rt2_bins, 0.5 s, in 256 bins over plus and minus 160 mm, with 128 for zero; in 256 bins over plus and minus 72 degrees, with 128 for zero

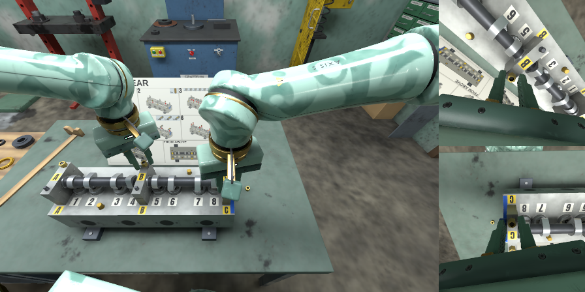R 355 41 187, -1 0 -100, -41 91 0, 22. L 376 256 186, 0 1 -100, -70 71 1, 22. Base. Head 12 48. Camera 157 17 536, 65 14 -74, 21 -98 0

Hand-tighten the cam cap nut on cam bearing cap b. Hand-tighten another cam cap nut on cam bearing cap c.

0 128 128 128 128 128 127 246 128 128 128 127 128 127 253 128 128 128 128 128
